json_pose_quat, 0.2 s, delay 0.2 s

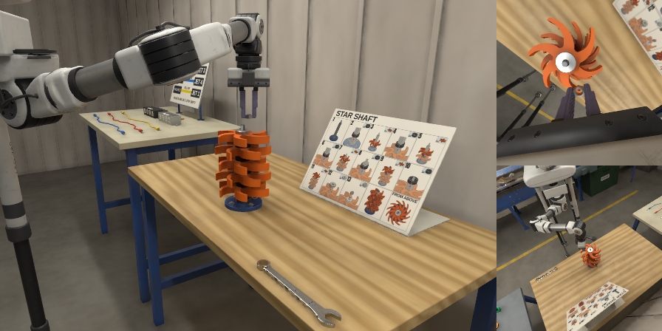R 751 75 289, 0 0 -100, 96 -29 0, 18. Base. Camera 467 -912 446, 26 92 -29, 96 -28 0
{"arm": {"position": [0.751, 0.075, 0.289], "rotation": [0.000, 0.804, 0.594, -0.002], "gripper": 0.018}, "base": [0.000, 0.000, 0.000]}

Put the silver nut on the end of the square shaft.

{"arm": {"position": [0.747, 0.127, 0.278], "rotation": [-0.002, 0.794, 0.608, 0.002], "gripper": 0.000}}
